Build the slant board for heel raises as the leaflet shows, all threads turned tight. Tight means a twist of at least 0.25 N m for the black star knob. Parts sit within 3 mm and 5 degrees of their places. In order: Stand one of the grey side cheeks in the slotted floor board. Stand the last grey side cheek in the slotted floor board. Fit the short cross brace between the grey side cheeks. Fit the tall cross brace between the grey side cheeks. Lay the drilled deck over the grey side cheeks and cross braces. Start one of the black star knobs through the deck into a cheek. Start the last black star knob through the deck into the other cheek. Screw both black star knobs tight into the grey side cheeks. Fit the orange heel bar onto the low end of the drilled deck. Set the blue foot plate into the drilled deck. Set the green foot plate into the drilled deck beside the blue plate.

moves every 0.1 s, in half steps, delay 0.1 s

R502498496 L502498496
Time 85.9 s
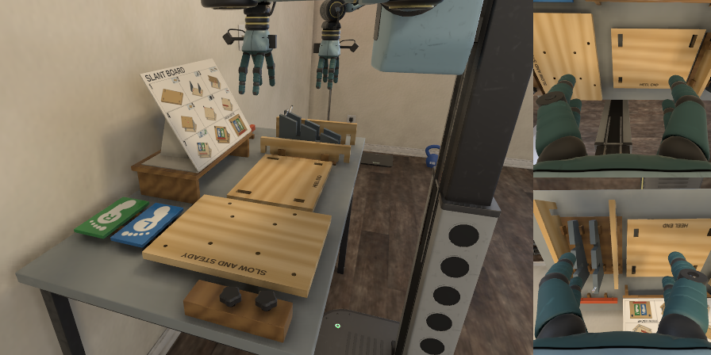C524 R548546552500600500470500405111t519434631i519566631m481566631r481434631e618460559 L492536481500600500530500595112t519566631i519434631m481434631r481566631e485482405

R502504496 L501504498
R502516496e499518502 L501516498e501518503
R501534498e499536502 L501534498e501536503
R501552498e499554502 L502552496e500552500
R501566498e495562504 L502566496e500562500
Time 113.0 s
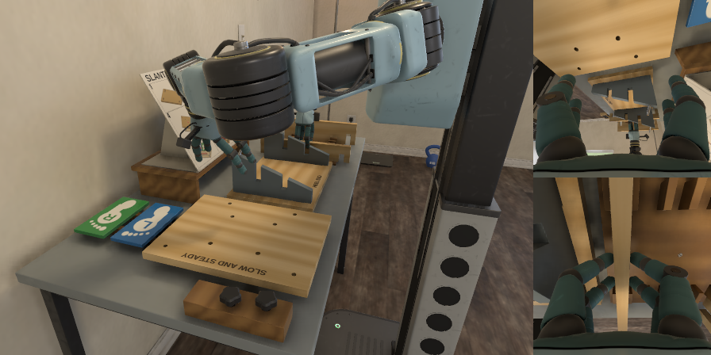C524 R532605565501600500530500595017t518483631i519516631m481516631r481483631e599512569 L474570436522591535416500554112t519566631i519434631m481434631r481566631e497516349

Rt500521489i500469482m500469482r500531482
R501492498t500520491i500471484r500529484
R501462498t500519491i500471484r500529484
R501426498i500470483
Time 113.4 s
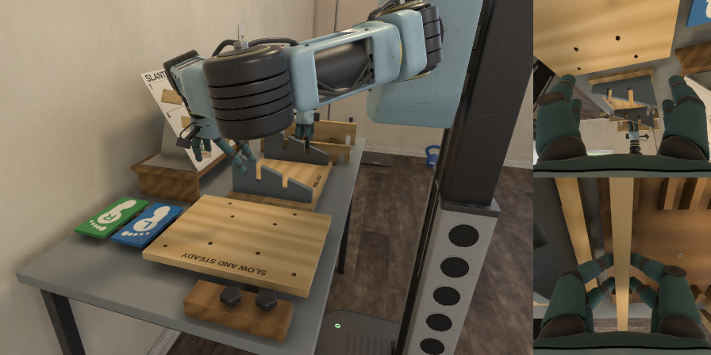C524 R532605565501600500530500595011t518486629i519514630m481514630r481486630e599512569 L474570436522591535416500554112t519566631i519434631m481434631r481566631e497516349

R501392498m500470482r500529483
R501368498
R502358496
R501358489500506500500
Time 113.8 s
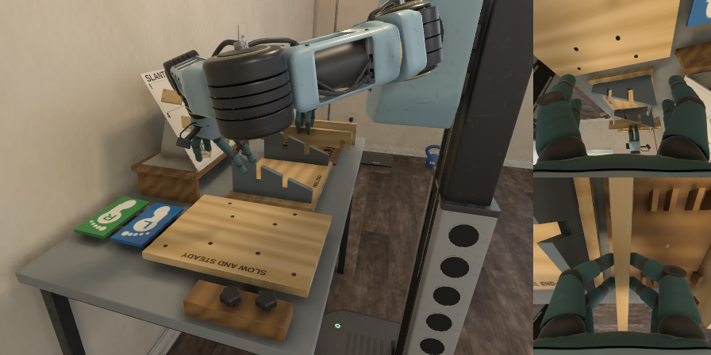C524 R532589565500600500530500595011t518486629i519514630m481514630r481486630e602507568 L474570436522591535416500554112t519566631i519434631m481434631r481566631e497516349

R496378461500528500500
R490404431500554500500
R485438403499574497500
R484466388499586497500
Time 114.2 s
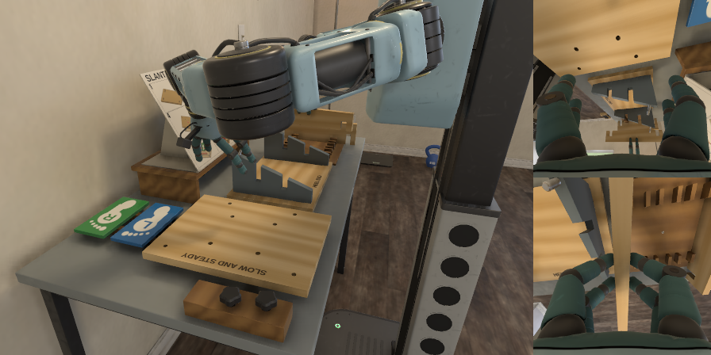C524 R531571559500600500545500589011t518486629i519514630m481514630r481486630e606501567 L475570436522591535416500554112t519566631i519434631m481434631r481566631e497516349

R482486380498592499500
R482496380500594500500
R483498378500596500500e428544510
R483498378498596499500
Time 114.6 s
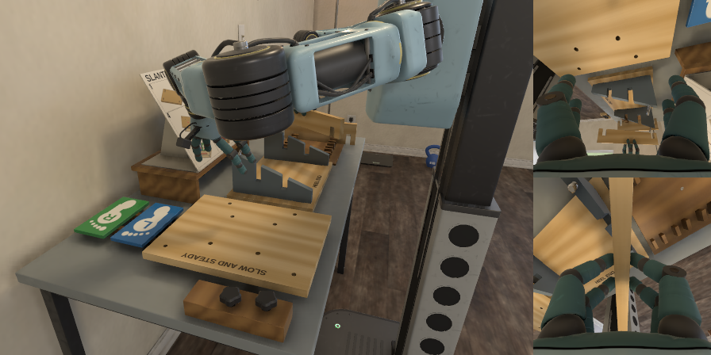C524 R528568541501600500582499557011t518486629i519514630m481514630r481486630e600507569 L474570436522591535416500554112t519566631i519434631m481434631r481566631e497516349

R482496380498596499500
R482500380498594499500
R482512383500592500500
R484532388499588502500
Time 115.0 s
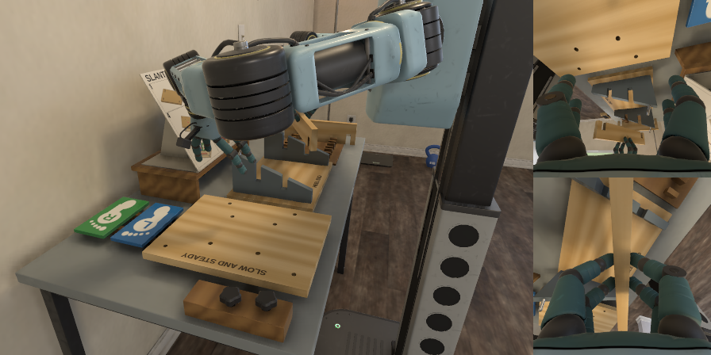C524 R524568522501600500600499509011t518486629i519514630m481514630r481486630e586514569 L474570436522591535416500554112t519566631i519434631m481434631r481566631e497516349

R489556412499568502500
R493572442499546502500
R499558470
R502534488
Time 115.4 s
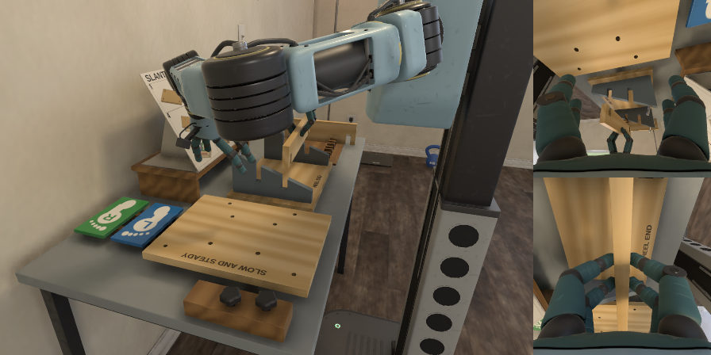C524 R522577509500600500596500473011t518486629i519514630m481514630r481486630e574523566 L474570436522591535416500554112t519566631i519434631m481434631r481566631e497516349

hold
R503502499
hold
hold
R502510501500502500500
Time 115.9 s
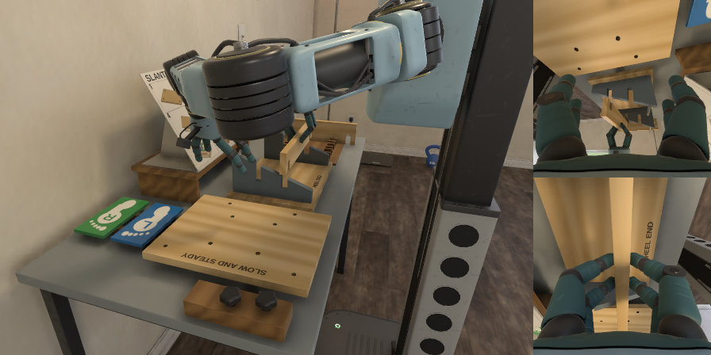C524 R522580508500600499596500471011t518486629i519514630m481514630r481486630e573526565 L474570436522591535416500554112t519566631i519434631m481434631r481566631e497516349

R502520501
R502528501
R503528499
R503534499
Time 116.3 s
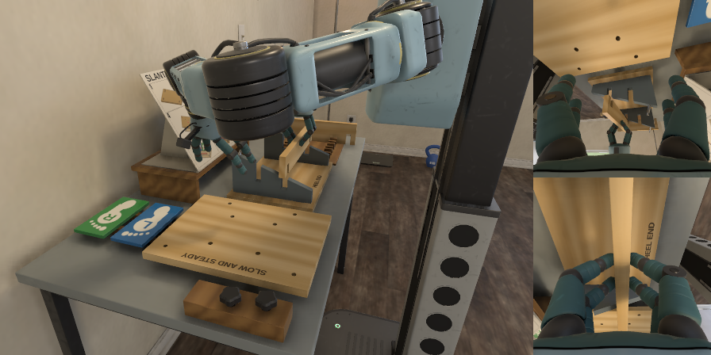C524 R522584508500600499595499470011t518486629i519514630m481514630r481486630e573527565 L474570436522591535416500554112t519566631i519434631m481434631r481566631e497516349

R505540498
R503542499
R504538497
R503528499
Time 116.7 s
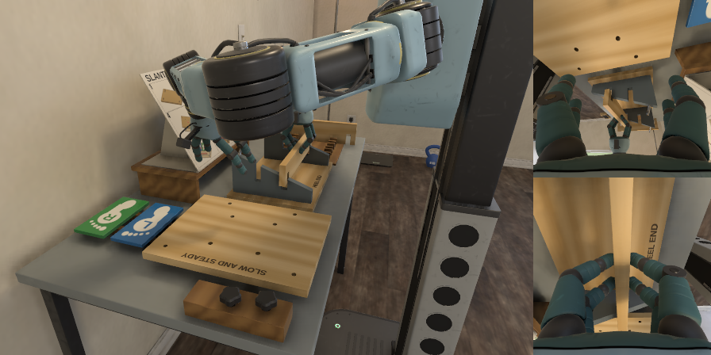C524 R522590508500600499595499470011t518486629i519514630m481514630r481486630e574529564 L474570436522591535416500554112t519566631i519434631m481434631r481566631e497516349

R502516501
R499508502
R497502501
R497500501
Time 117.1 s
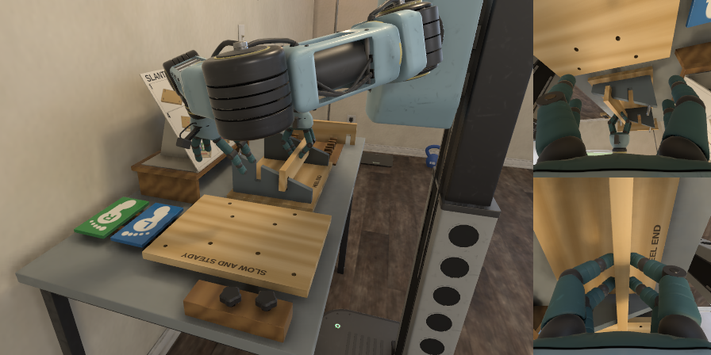C524 R522593508500600499595500470011t518486629i519514630m481514630r481486630e574530564 L474570436522591535416500554112t519566631i519434631m481434631r481566631e497516349

R498502499
R498512499
R500524500
R500536500
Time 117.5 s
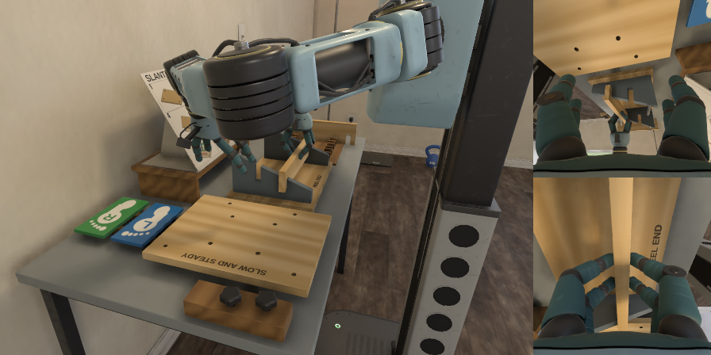C524 R522594508500600499595499470011t518486629i519514630m481514630r481486630e574530564 L475570436522591535416500554112t519566631i519434631m481434631r481566631e497516349

R502542501
R501542498
R503534499
R503522499i500470482r500528484
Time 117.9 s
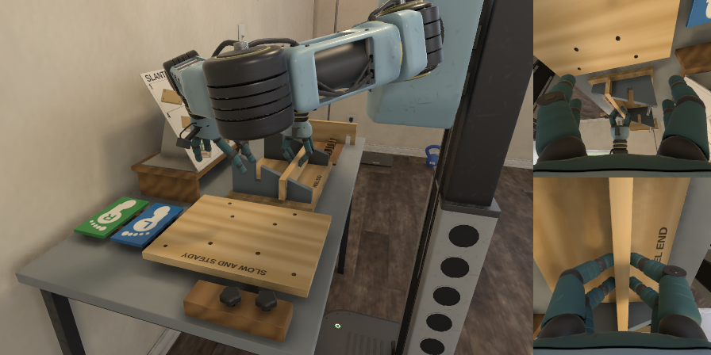C524 R522601508501600499595499470011t518486629i519514630m481514630r481486630e574533563 L474570436522591535416500554112t519566631i519434631m481434631r481566631e497516349

hold
hold
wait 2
R502502501t500515494i500476488m500476488r500522490
R502500501t500505498i500492497m500491497r500508497
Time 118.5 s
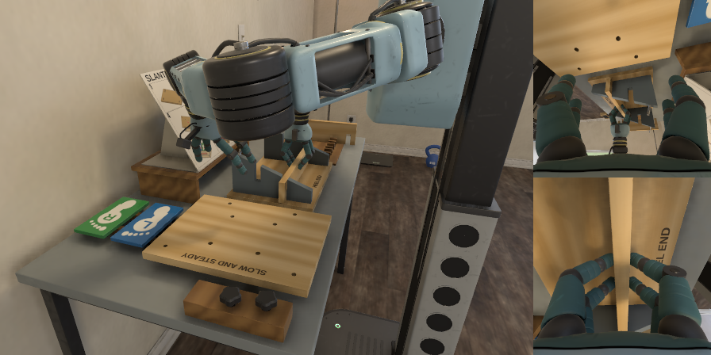C524 R522602508500600499595500470012t518486630i519514630m481514630r481486630e574533562 L474570436522591535416500554112t519566631i519434631m481434631r481566631e497516349

R502498501t500499500i500501500m500501500r500499500
R502490501t500497500i500503500m500503500r500497500
R502468501t500495500i500505500m500505500r500495500
R502440501500494500500t500492500i500507500m500507500r500493500
R504408509500478500500t500494501i500507501m500507501
R509392525500460500500r500495501
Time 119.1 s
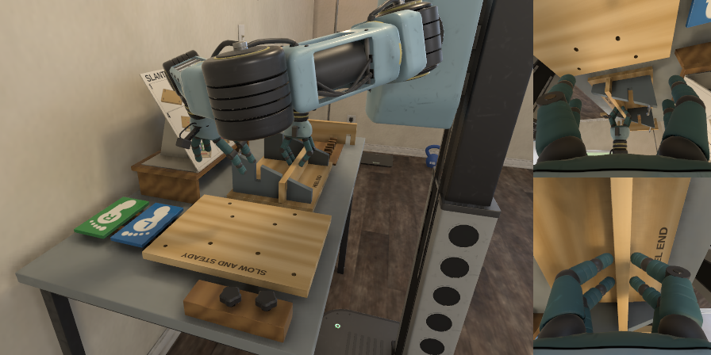C524 R522599508500600499596500471023t518480630i519519630m481519630r481481630e574532563 L474570436522591535416500554112t519566631i519434631m481434631r481566631e497516349

R520408568500446500500
R529438609500438500500m500501500
R537466644500436500500t500499500
R540482659500436500500
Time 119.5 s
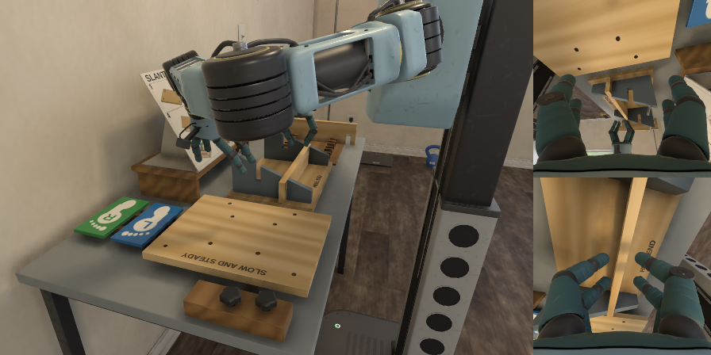C524 R524584516500600499600500495031t518477631i519524631m481524631r481476631e581522567 L474570436523591536416500554112t519566631i519434631m481434631r481566631e497516349

R542488665500438500500
R541490666502438501500
R539492665502436501500
R542492665503436499500
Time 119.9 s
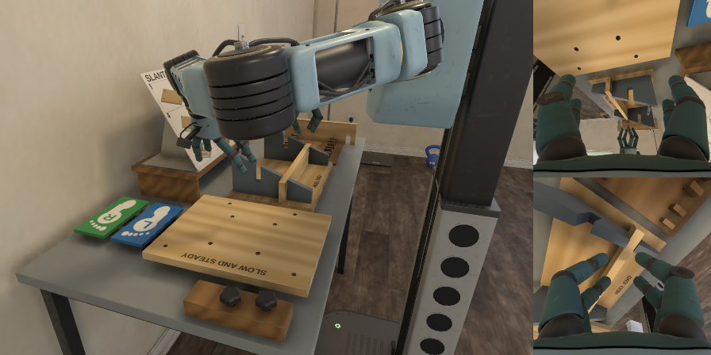C524 R530582542500600499596500529032t518476631i519524631m481524631r481476631e599508569 L475570436522591535416500554112t519566631i519434631m481434631r481566631e497516349

R541492666503436499500
R542490665502436501500
R541490666502436501500e527488492
R542490665504436502500
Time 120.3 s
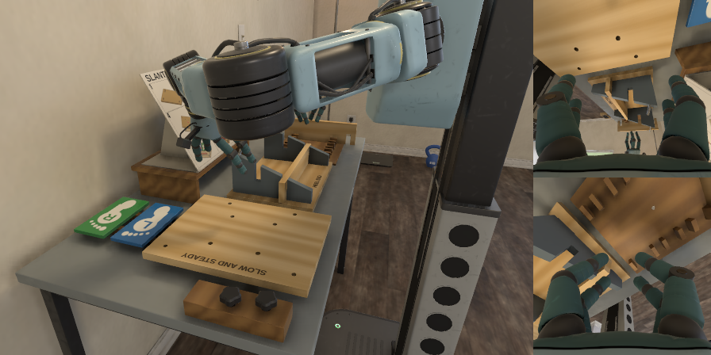C524 R536581568501600499580500559032t518476631i519524631m481524631r481476631e608501567 L474570436522591535416500554112t519566631i519434631m481434631r481566631e497516349

R540492664504436502500
R541494662504436502500
R539504656503438499500
R537518644503442499500
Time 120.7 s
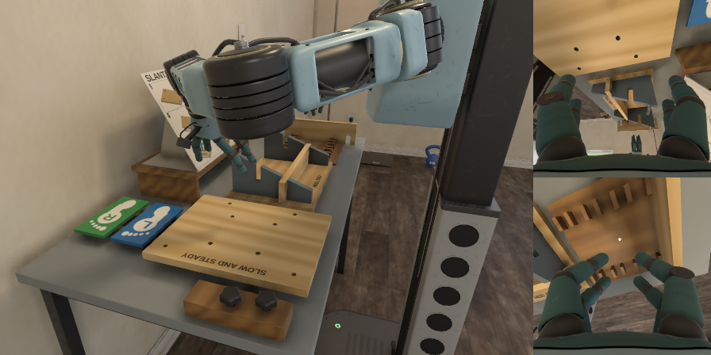C524 R543580594500600499556501583032t518476631i519524631m481524631r481476631e610501566 L475570436522591535416500554112t519566631i519434631m481434631r481566631e497516349

R528544607503456499500
R517564564503472499500
R509556530
R502534508
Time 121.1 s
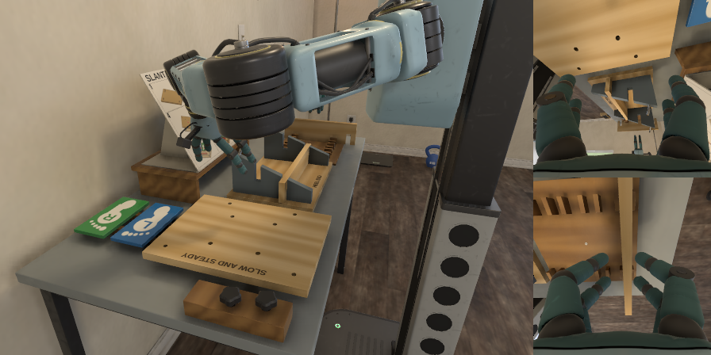C524 R548585614500600499532501595032t518476631i519524631m481524631r481476631e604505568 L474570437522591535416500554112t519566631i519434631m481434631r481566631e497516349

hold
hold
R500500496
hold
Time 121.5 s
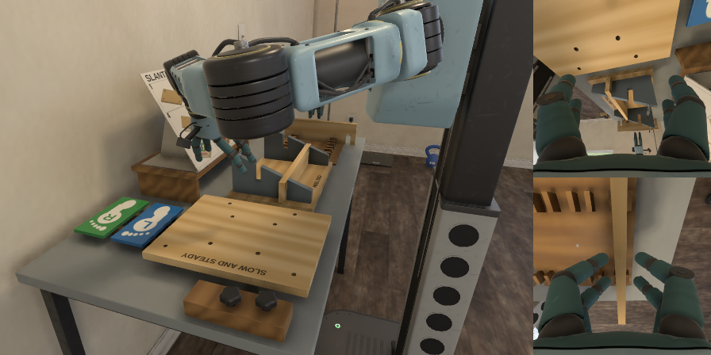C524 R548589616500600500530500595032t518476631i519524631m481524631r481476631e602507568 L475570436522591535416500554112t519566631i519434631m481434631r481566631e497516349

hold
hold
R500498496
hold
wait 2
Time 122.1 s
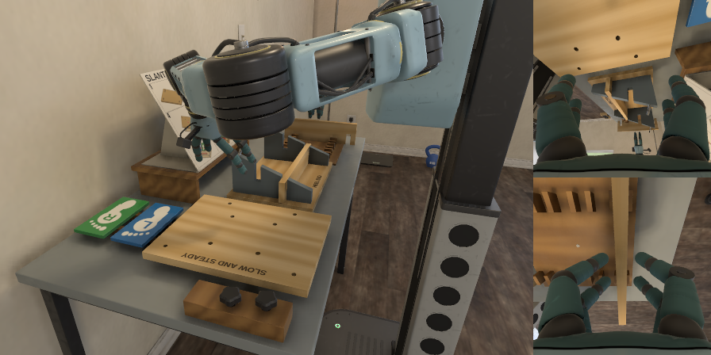C524 R548589615500600500530500595032t518476631i519524631m481524631r481476631e602507568 L475570436522591535416500554112t519566631i519434631m481434631r481566631e497516349

R502518496
R502536496
R502550496
R502550496499500502500
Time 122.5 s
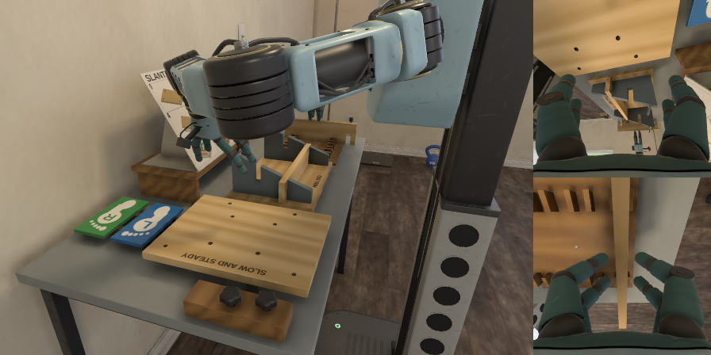C524 R548593615501600500530500595032t518476631i519524631m481524631r481476631e601508568 L475570436522591535416500554112t519566631i519434631m481434631r481566631e497516349

R502534496
hold
hold
R501500498
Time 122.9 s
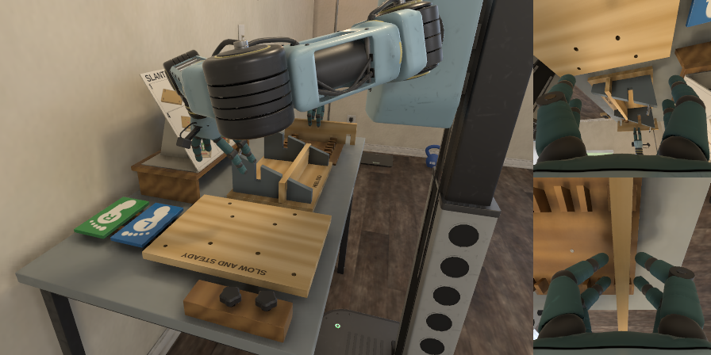C524 R548598615500600499530501595032t518476631i519524631m481524631r481476631e599510569 L474570437522591535416500554112t519566631i519434631m481434631r481566631e497516349

hold
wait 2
Rt500510500i500490500m500490500r500505500
hold
Rt500504500i500495500m500495500r500505500
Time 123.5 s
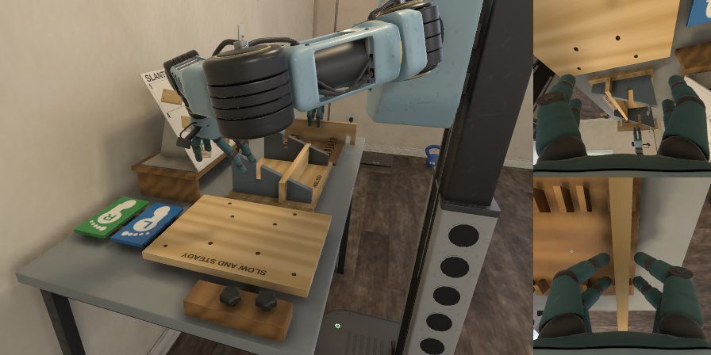C524 R548599615500600500530500595024t518480631i519520631m481520631r481478631e599510569 L474570437522591535416500554112t519566631i519434631m481434631r481566631e497516349

Rt500503500i500496500m500496500r500505500
Rt501500500i500499500m500499500r500505500
Rt500503499i500494498m500494498r500506498
Rt500511496i500481492m500481492r500517493
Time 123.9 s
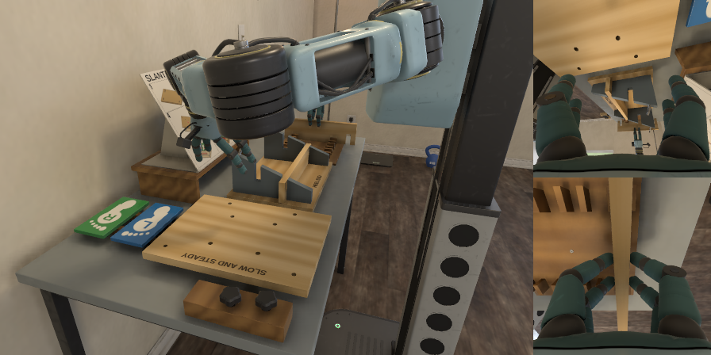C524 R548598615500600500530500595016t518484631i519516631m481516631r481484631e599510569 L475570437522591535416500554112t519566631i519434631m481434631r481566631e497516349

Rt500519491i500471484m500471484r500527485
R502480496r500526486
R502448496t500517492i500475486m500475486r500524487
R501412498t500516493i500476487m500476487r500524488
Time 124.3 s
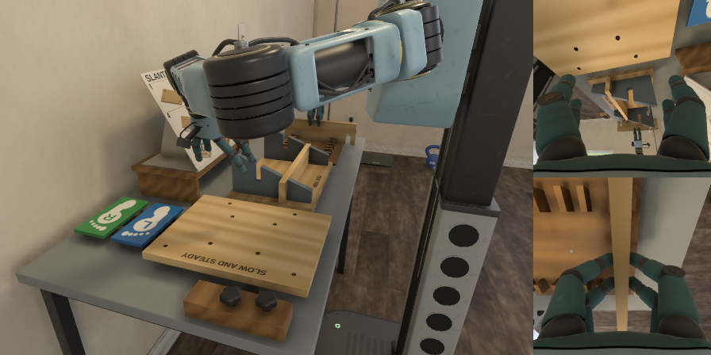C524 R548598615500600499530501595012t518485630i519513630m481513630r481485630e599510569 L474570437522591535416500554112t519566631i519434631m481434631r481566631e497516349

R502384496
R501366498
R502360496
R498358492500502500500
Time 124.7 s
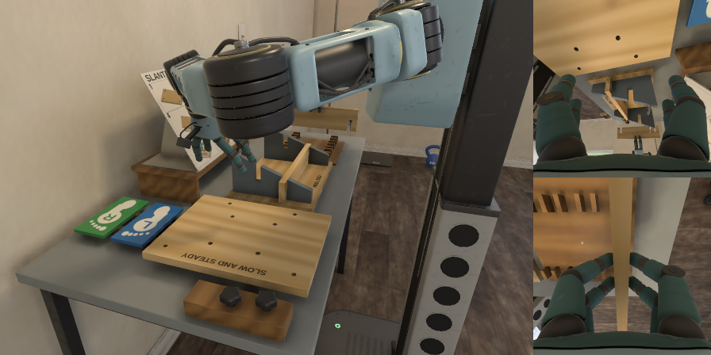C524 R548581615500600500530500595012t518485630i519514630m481513630r481485630e604505568 L475570436522591535416500554112t519566631i519434631m481434631r481566631e497516349

R493362480500508500500
R481382448500522500500
R463416409500540500500
R447452373500554500500
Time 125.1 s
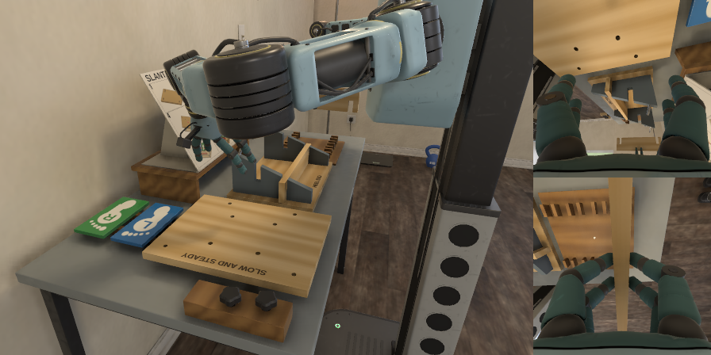C524 R546561611500600500536500593012t518485630i519514630m481513630r481485630e608500567 L475570437522591535416500554112t519566631i519434631m481434631r481566631e497516349

R438476352498564499500
R435488341498568499500
R434492338497570501500
R432494337499572502500
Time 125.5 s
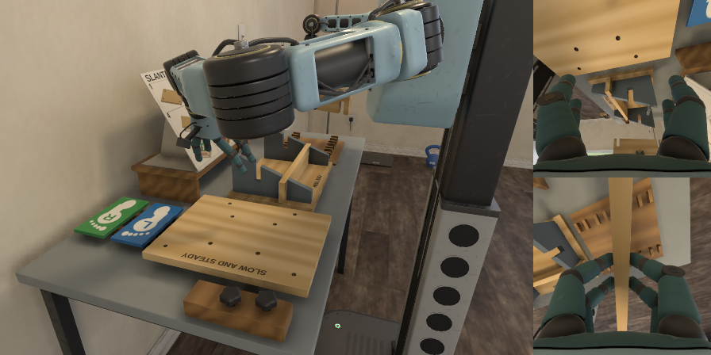C524 R536557589500600501565499576012t518485630i519514630m481513630r481485630e610499566 L474570436522591535416500554112t519566631i519434631m481434631r481566631e497516349

R432494337497572501500
R432494337497572501500
R432494337497570501500
R432496337499570502500e396554514
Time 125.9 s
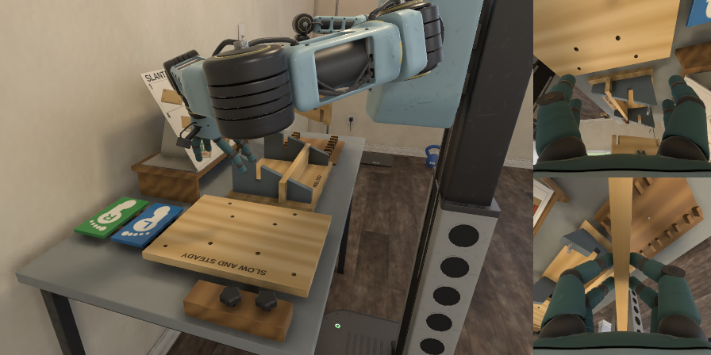C524 R525556564500600501589499546012t518486630i519514630m481513630r481485630e603503568 L474570436522591535416500554112t519566631i519434631m481434631r481566631e497516349

R432494337499570502500e384552507
R434494338499570502500e368550495
R434492338497570501500e357550483
R436502343497568501500e356548471
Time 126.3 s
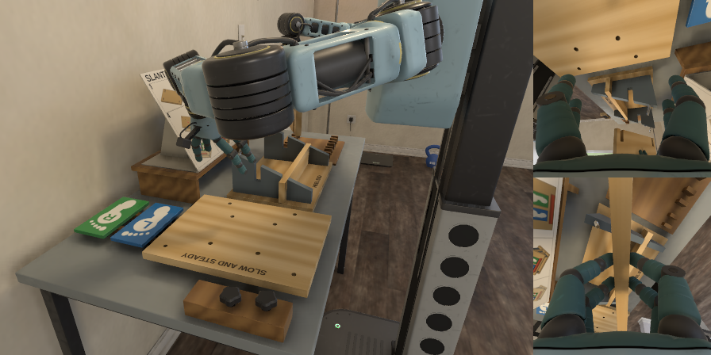C524 R514556539500600501600500510012t518485630i519514630m481513630r481485630e586511570 L474570436522591535416500554112t519566631i519434631m481434631r481566631e497516349

R440514353497564501500
R452536380500554500500
R469558416500536500500
R484562455499520502500
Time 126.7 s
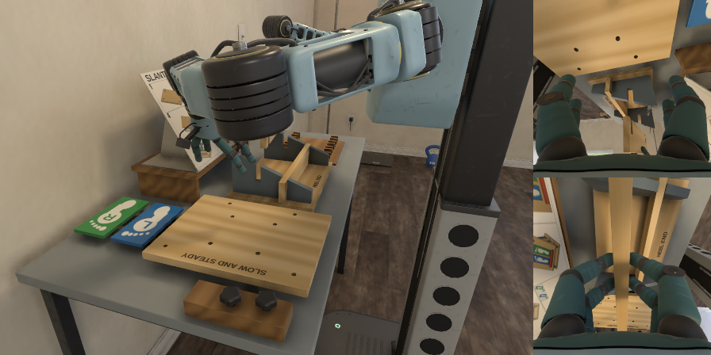C524 R504559517500600501597500476012t518486630i519514630m481513630r481485630e564519565 L474570436522591535416500554112t519566631i519434631m481434631r481566631e497516349

R496544482
R502522496499504502500
hold
hold
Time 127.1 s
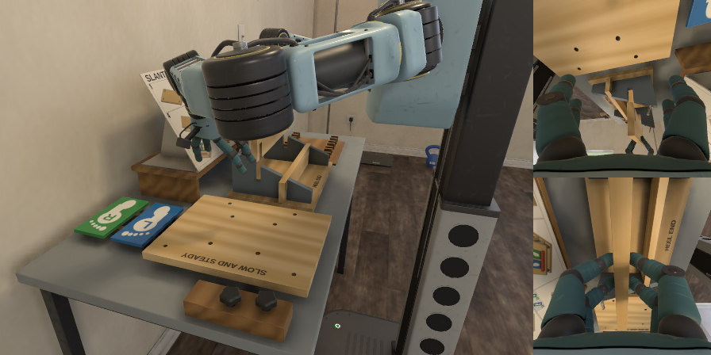C524 R503566514500600501596500471012t518486630i519514630m481513630r481485630e561523562 L474570436522591535416500554112t519566631i519434631m481434631r481566631e497516349

hold
hold
R503496499
hold
R504496500
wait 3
